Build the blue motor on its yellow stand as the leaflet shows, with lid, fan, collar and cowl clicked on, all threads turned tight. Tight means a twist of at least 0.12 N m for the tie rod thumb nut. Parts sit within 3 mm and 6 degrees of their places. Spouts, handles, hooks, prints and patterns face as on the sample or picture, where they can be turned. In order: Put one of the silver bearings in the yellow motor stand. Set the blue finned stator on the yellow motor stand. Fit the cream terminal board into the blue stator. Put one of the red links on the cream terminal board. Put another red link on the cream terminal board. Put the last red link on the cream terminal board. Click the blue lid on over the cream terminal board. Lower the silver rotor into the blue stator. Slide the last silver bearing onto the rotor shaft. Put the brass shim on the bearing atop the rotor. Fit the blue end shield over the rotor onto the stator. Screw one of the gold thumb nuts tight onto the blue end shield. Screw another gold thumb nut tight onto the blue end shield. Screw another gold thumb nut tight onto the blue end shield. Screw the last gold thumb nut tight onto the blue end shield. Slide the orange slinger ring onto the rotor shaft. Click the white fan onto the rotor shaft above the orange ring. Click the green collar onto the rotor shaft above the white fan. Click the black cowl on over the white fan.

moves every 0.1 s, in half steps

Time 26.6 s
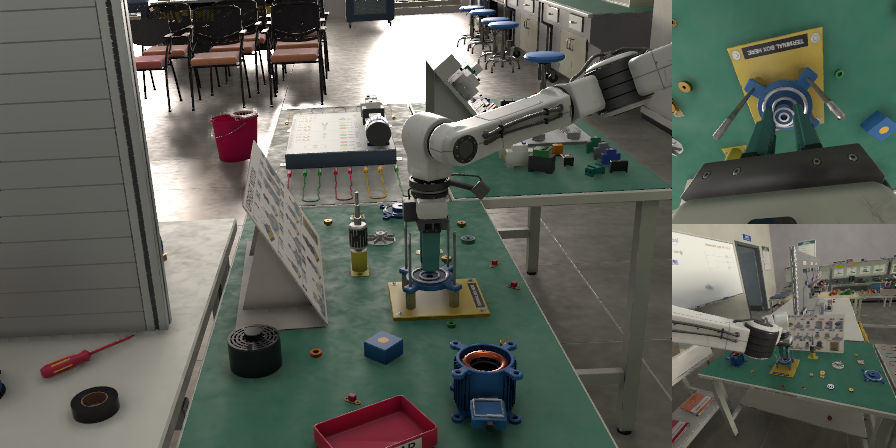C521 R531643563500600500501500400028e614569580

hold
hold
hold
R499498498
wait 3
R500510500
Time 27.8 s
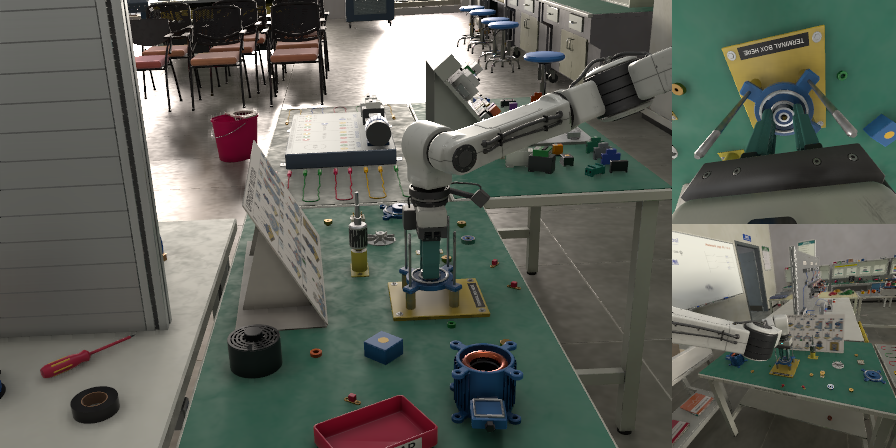C521 R531647563500600500501500400028e614571579

hold
R500506500502500499510
hold
hold
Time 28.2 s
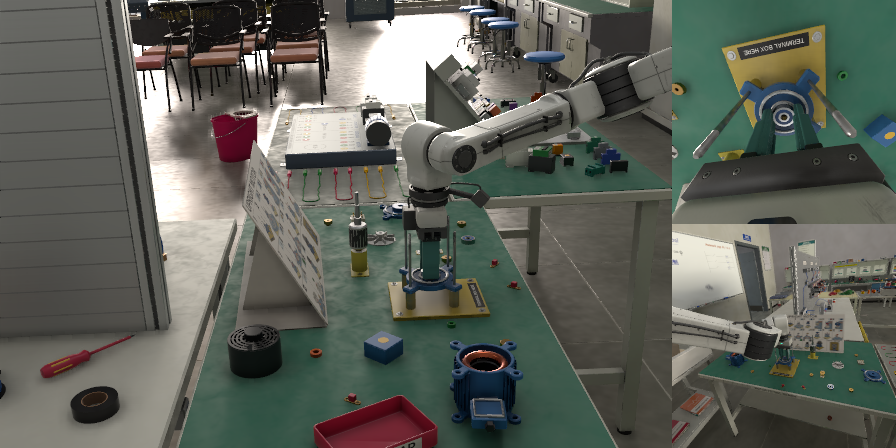C521 R531647563500600500501500400028e614571579

hold
R500500500
R500488500
R500478500500500500477
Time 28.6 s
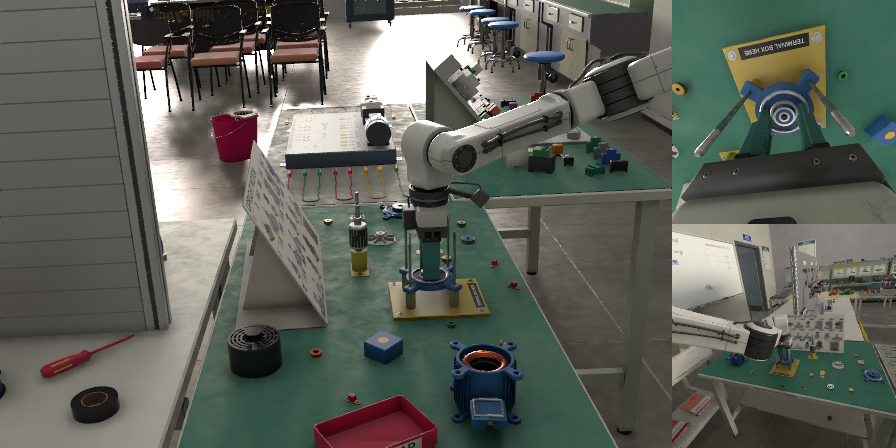C521 R531646563500600500501500400038e614571579

R500480500
hold
hold
hold
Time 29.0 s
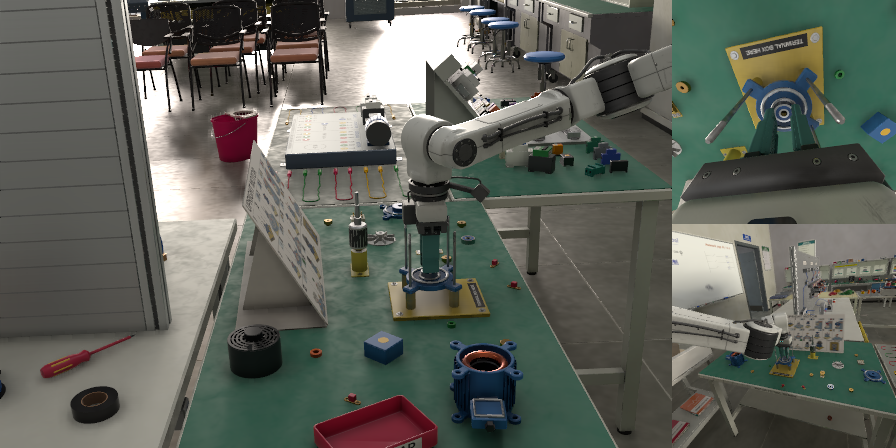C521 R531644563500600500501500400018e614570580

hold
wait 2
R500500500
R500506500
R500512500
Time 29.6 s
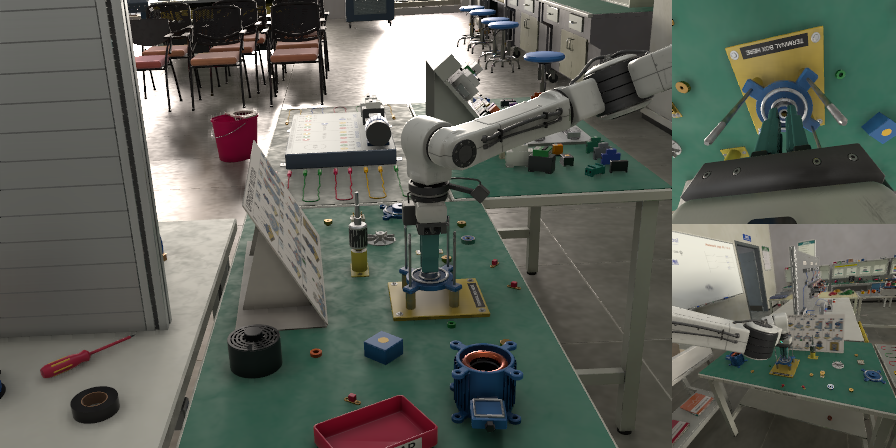C521 R531645563500600500501500400012e614570580

hold
hold
R499512498
R499518498
R499524498
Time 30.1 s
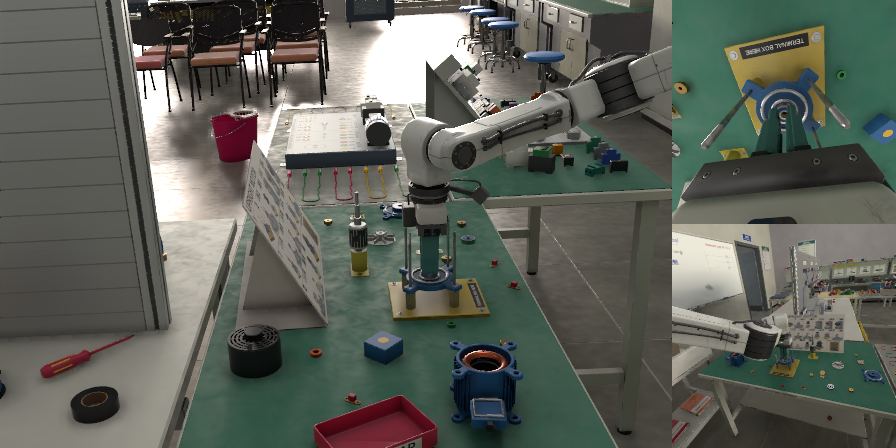C521 R531645563500600500501500400012e614570579

R499530498
hold
hold
R501492496500500500536e502492506
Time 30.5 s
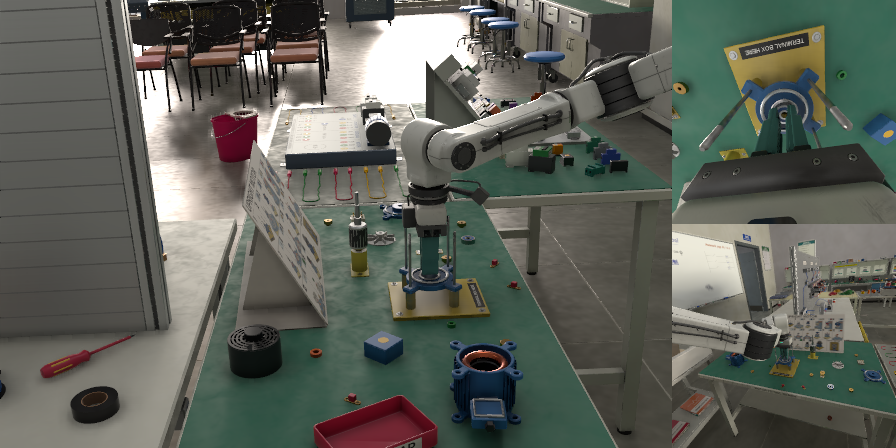C521 R531646563501600500501500400012e614571579

R501454489e503476516
R502414472501502502500e502464520
R504398457e499462517
R506404442500504500500e493464510
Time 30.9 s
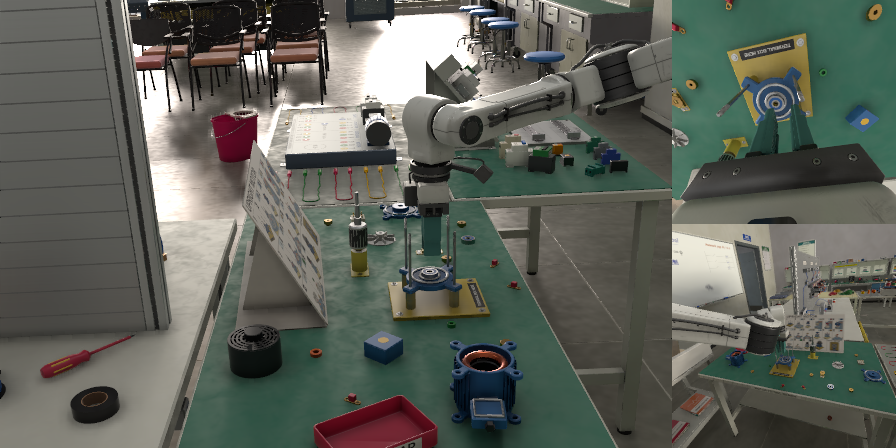C521 R531632558500600500500500400025e614565582

R507414431
R509442416500504500500
R511472401
R512500390498504499500e469514472
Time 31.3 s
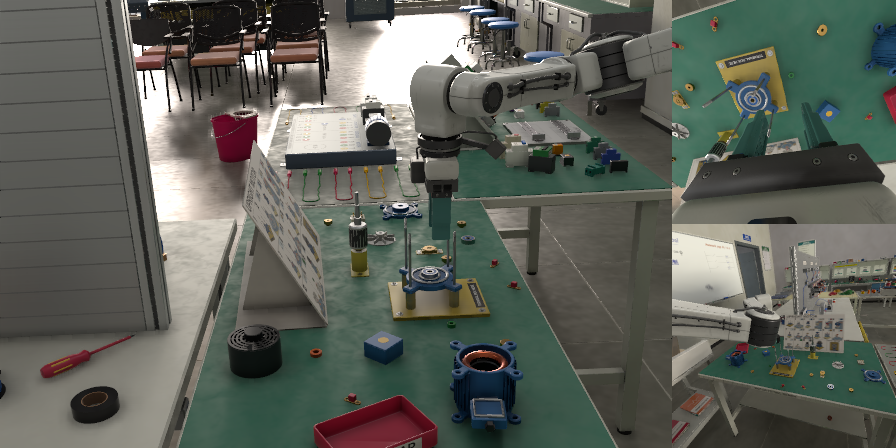C521 R533619541500600501497501400048e610562581

R511514388e465516464
R512522390500504500500e463522459
R512522390e464526454
R514520390500504500500e463524452
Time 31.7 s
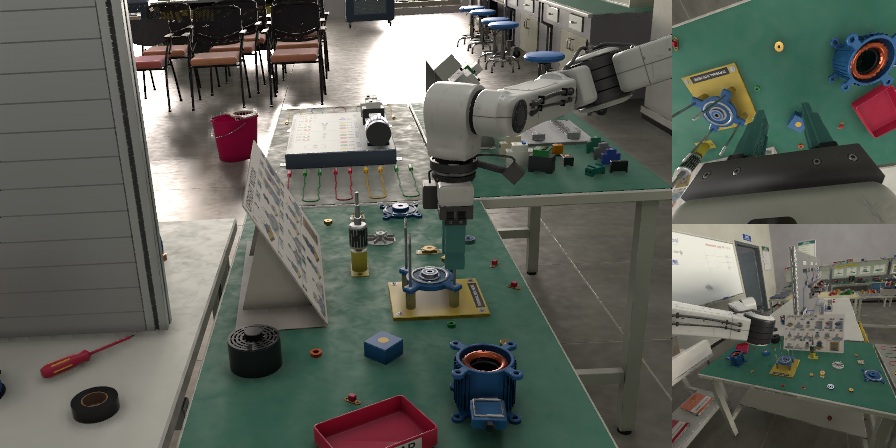C521 R536623518500600501494501400048e602566573

R512520390e462522447
R512520390499504498500e460520443
R512522390e461522438
R512520390498504501500e463520436
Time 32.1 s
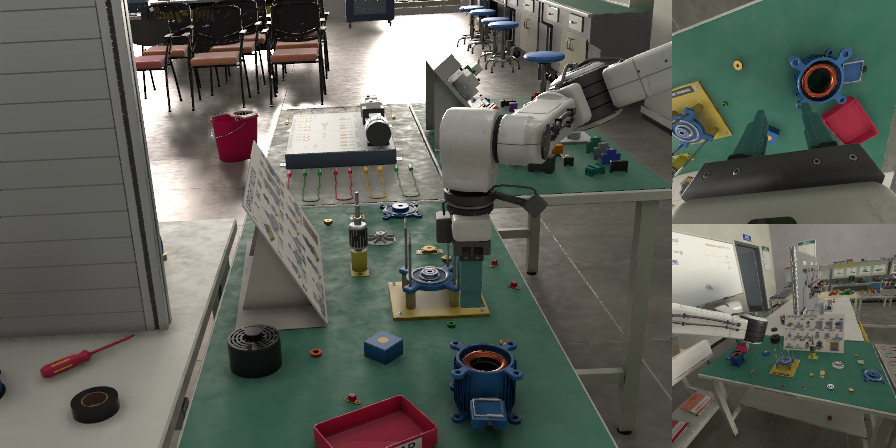C521 R538626498501600501492501400048e594570560

R512520392
R510516405500502500500
R507514425500502500500
R506508457
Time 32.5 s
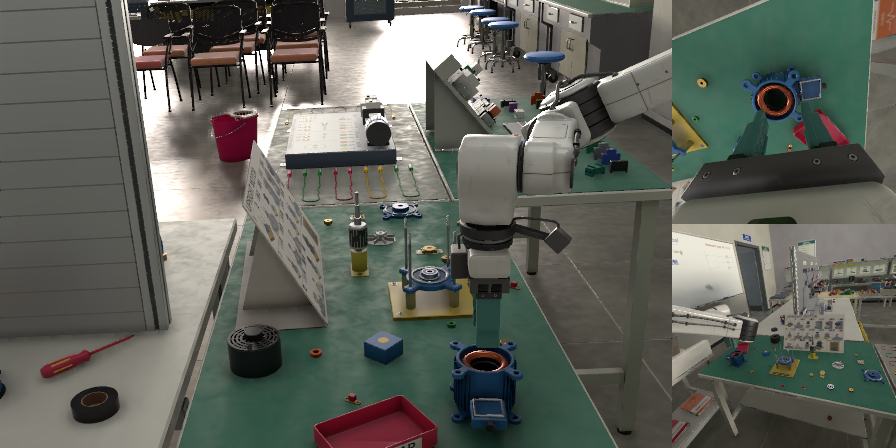C521 R540631476501600500490501401048e587574547

R504502484
R499498498
hold
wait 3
R501500502
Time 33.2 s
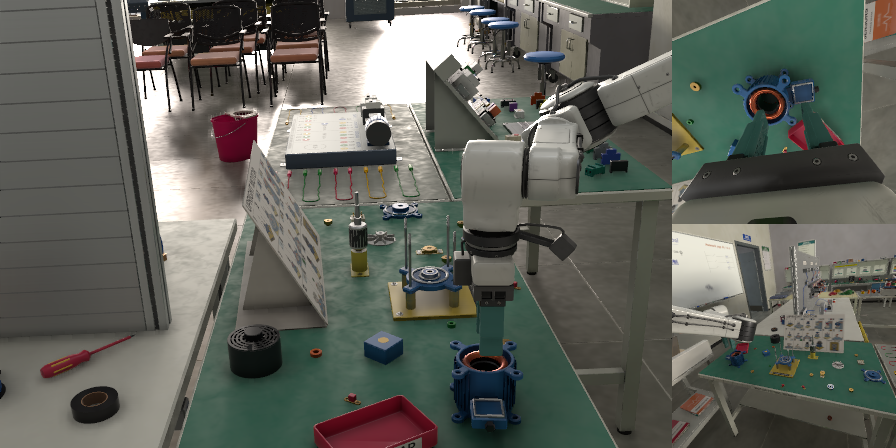C521 R540631474501600500490500401048e587575546

hold
hold
hold
R497520503
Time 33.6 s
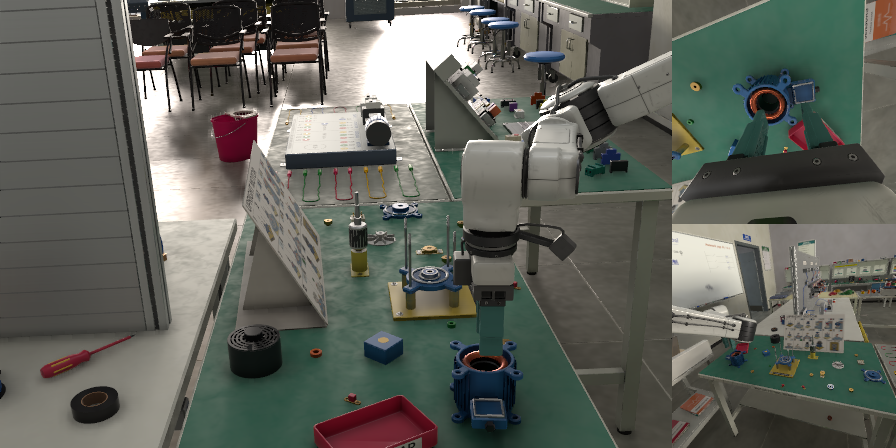C521 R540631474500600500490500401048e587575546

R495542506e508512498
R497562505e511520495
R499568502e512524492
R500562500e512524490
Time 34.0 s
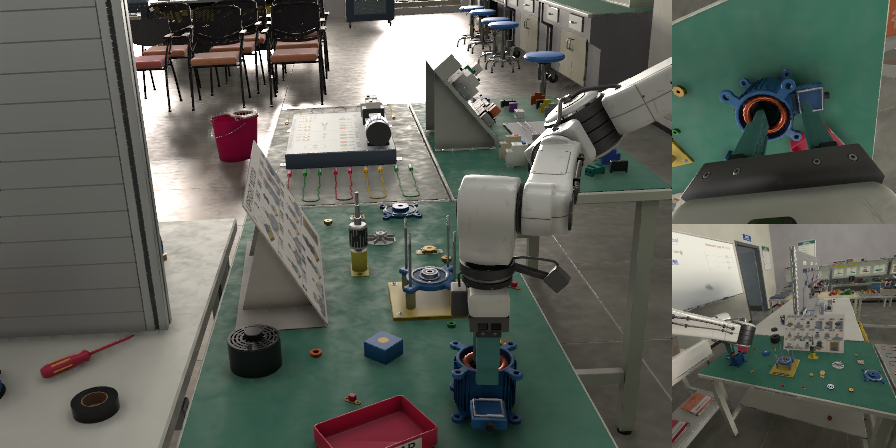C521 R540644475501600500490500401048e589578545

R500544500
R500524500501500502500
hold
hold
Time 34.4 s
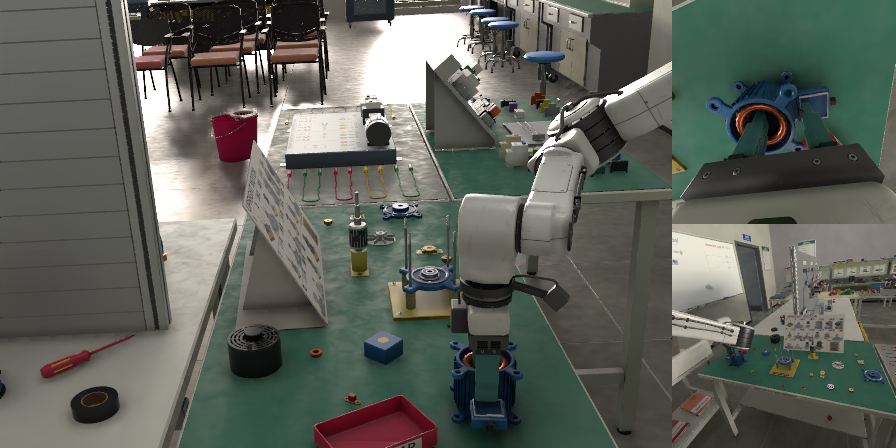C521 R540649475500600500490500401048e590581544

R502498499500500500460
R500498500500500500460
R500498500500500500460
hold
R500500500500500500460
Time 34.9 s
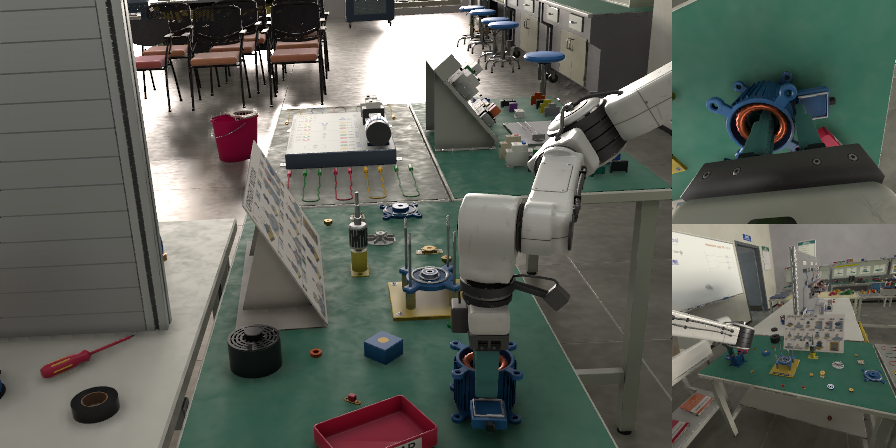C521 R540649475500600500490500401029e590581544

hold
hold
R500500500
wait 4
R500470515498488501500
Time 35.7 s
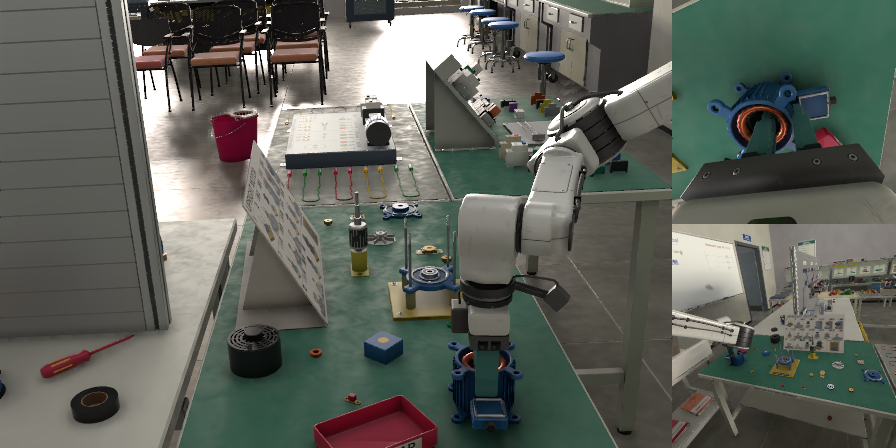C521 R540649475500600501490501401027e590581543

R498444530498476501500
R496430551499468502500e499454554
R498432563500462500500
R498438571502460499500
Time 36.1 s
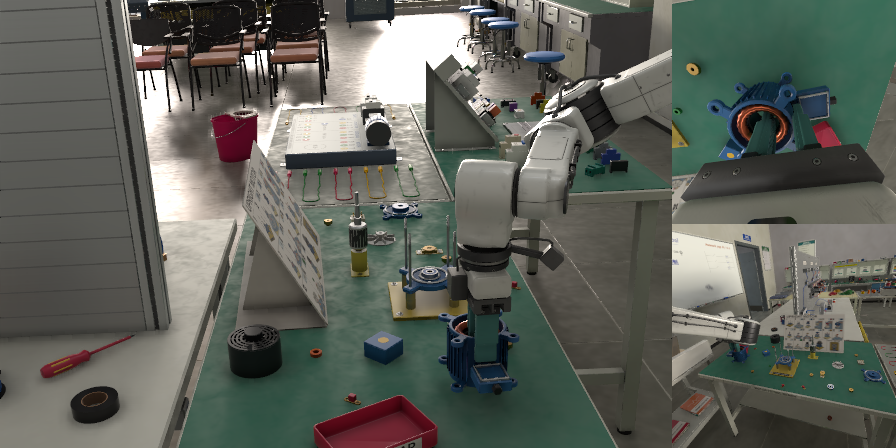C521 R540638484500600499511499401027e591574553

R496444572502460501500
R498450573502460501500
R498450573502462501500e518456555
R498450573502462499500e519454553
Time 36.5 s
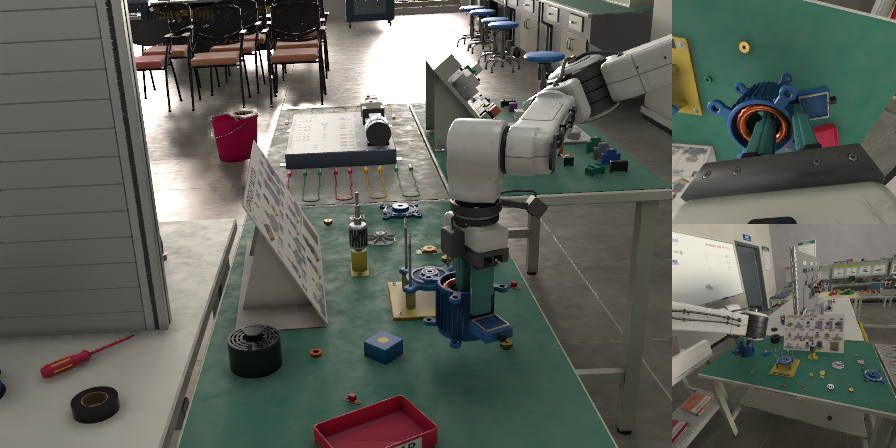C521 R539629499500600500539500408027e595566565

R496450572502462499500e520454548
R497450574501460502500e524454547
R498450571501460502500e525454545
R498450573502462501500e527456542
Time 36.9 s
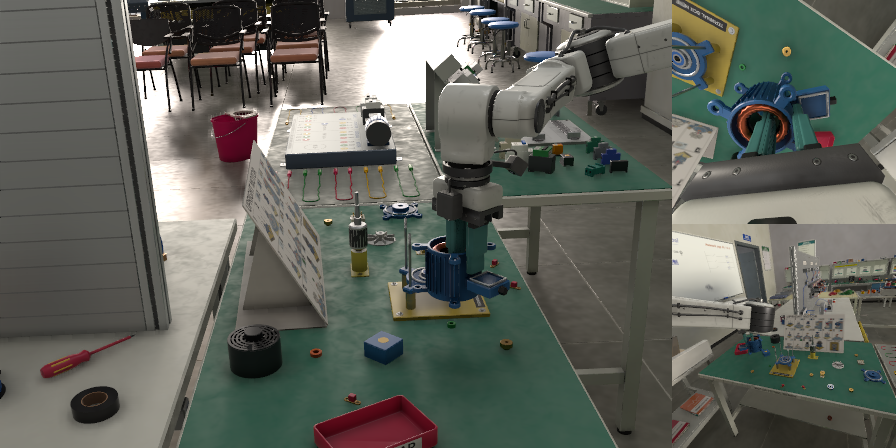C521 R539620514500600500563500423027e600557575

R498450571502462501500e526456538
R498450573502460501500e528454538
R498450573501460502500e528460533
R498456573501462502500e532464532
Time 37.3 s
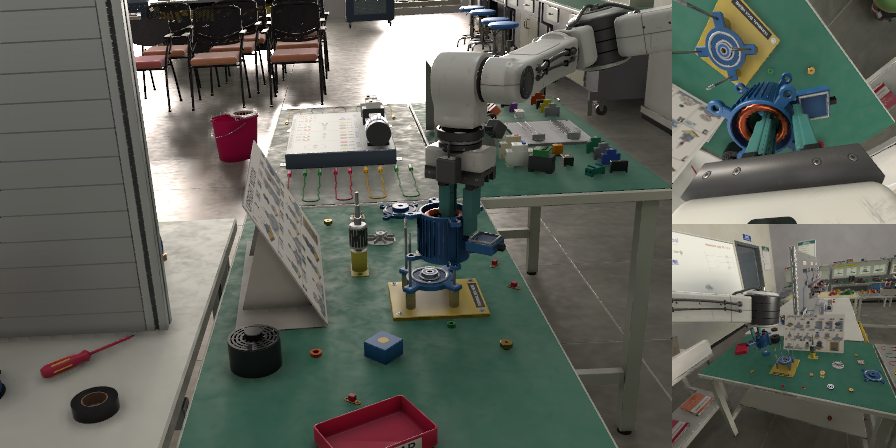C521 R538611529500600500583500444027e606549583

R497462576501462502500e532464530
R498472580502460501500e533470528
R497480582502462501500e532480524
R497488584502462501500e531482522
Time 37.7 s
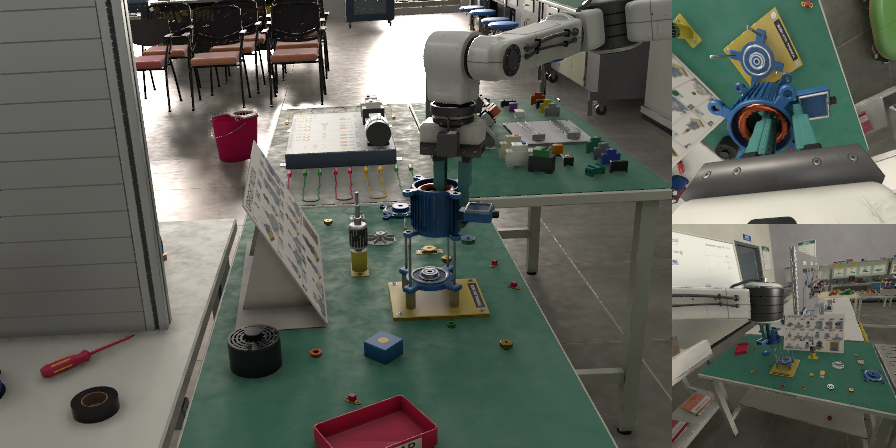C521 R538607543500600500594500466027e613544588

R497492582501462504500e531486520
R500500579501462504500e530490518
R499506569501468502500e522496512
R500504542501480502500e512500507
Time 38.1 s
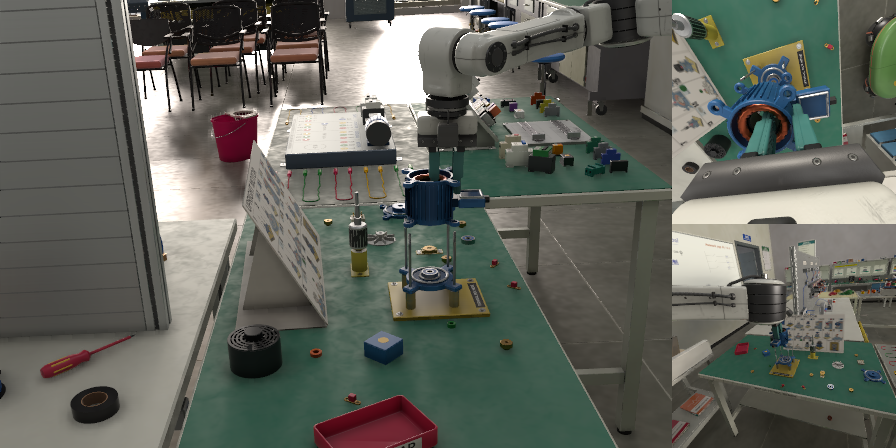C521 R537608561499600500600501495027e618542592

Re507498504
hold
hold
R500492500500500500500
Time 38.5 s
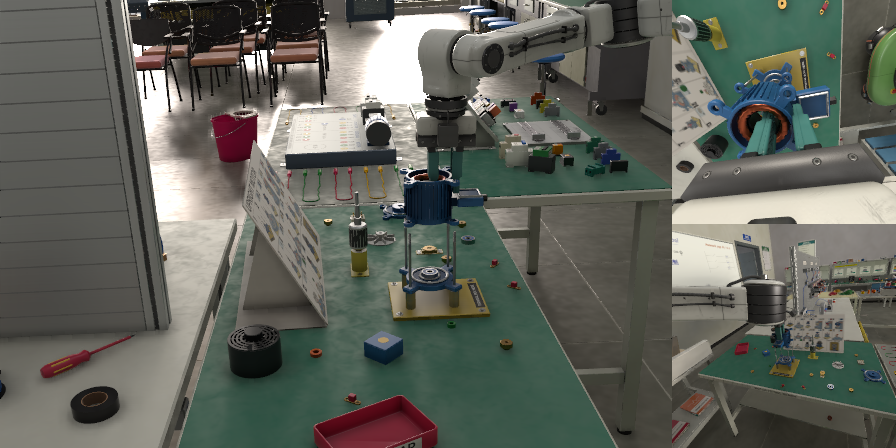C521 R537608563499600500600501498027e619542592

hold
hold
R501506498
R503522497
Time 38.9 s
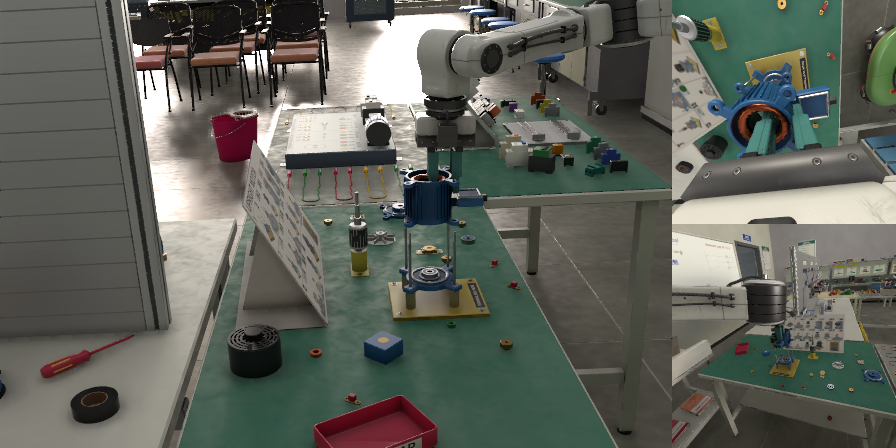C521 R537609563499600500600501498027e619543592

R504540499500498500500
R500548500
R500558500e493530492
R500562500e495532491
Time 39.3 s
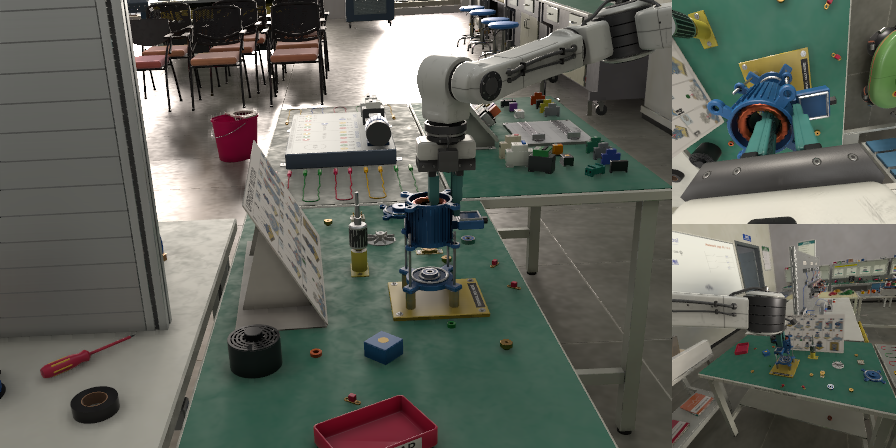C521 R538621563500600500600500499027e619549590

R502558501e495532491
R500550500e500530492
R500538500e498522492
R501528502e498516494
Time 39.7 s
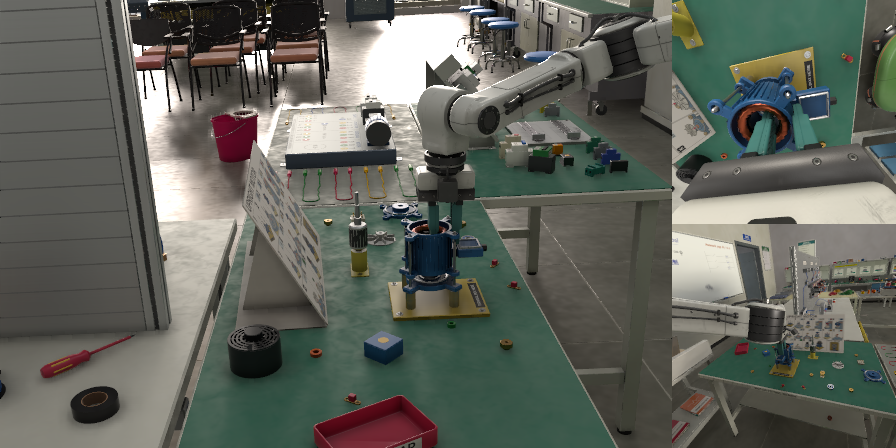C521 R538632563500600500600500499027e618556588

R500516500e499512496
R502510499e499508498
Re500502500
R502498499
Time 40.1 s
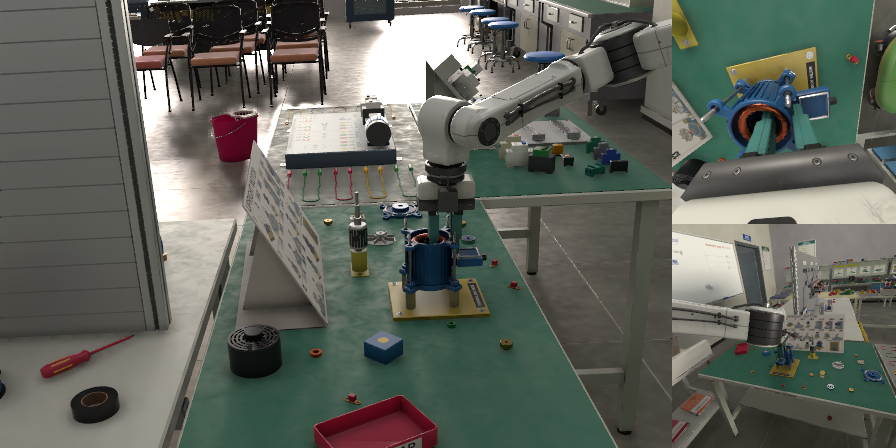C521 R538636563499600501600501499027e618557588

hold
hold
R502504499500500500515
hold
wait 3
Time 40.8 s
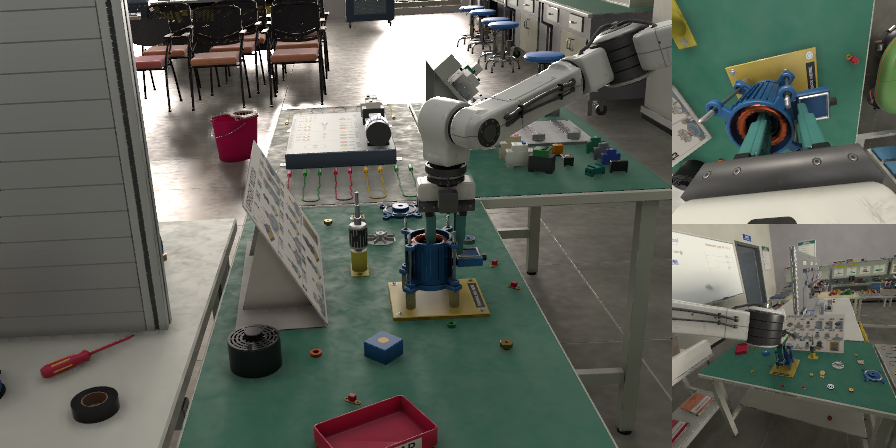C521 R538637563499600501600501499042e618558588

R500500500
hold
hold
R500462500500506500511
R499424504499518498500
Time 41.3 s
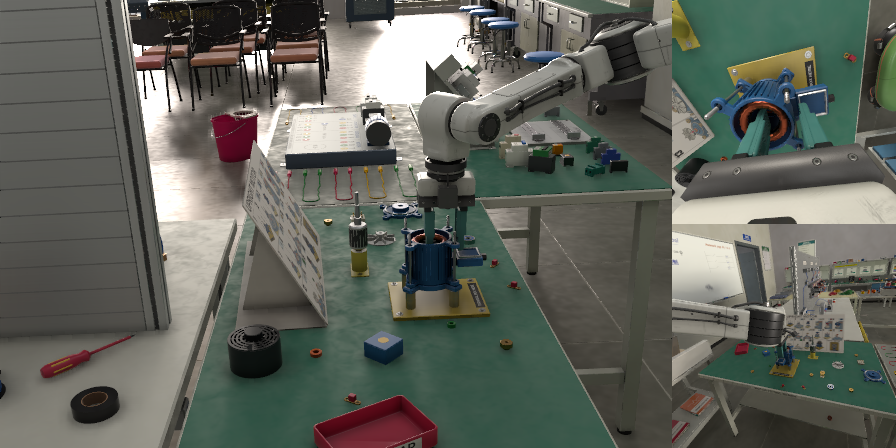C521 R538632563499600501600501496042e618557588

R499408525499546498500e507456517
R497424547500576500500e511464516
R494450573500592500500e514478513
R492478588498594499500e510496505
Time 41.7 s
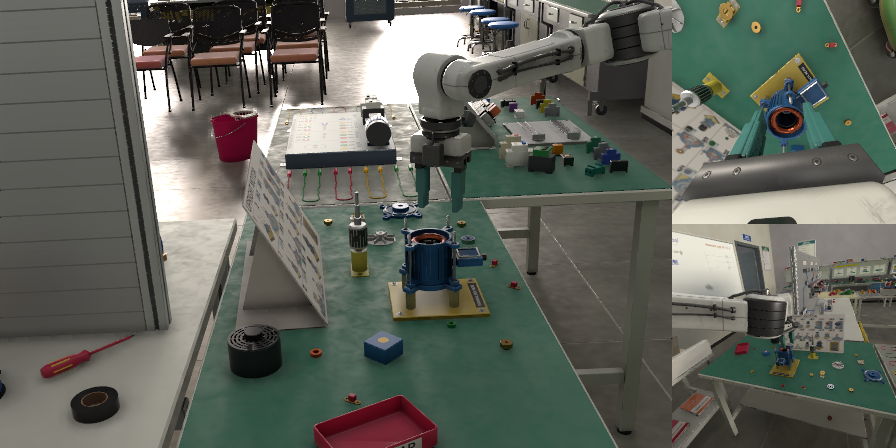C521 R537619572500600501588501452053e620550591

R492504594498592499500e506510500
R493524590500592500500e501520496
R492546579502592499500e497530488
R494556564500584500500e489534484
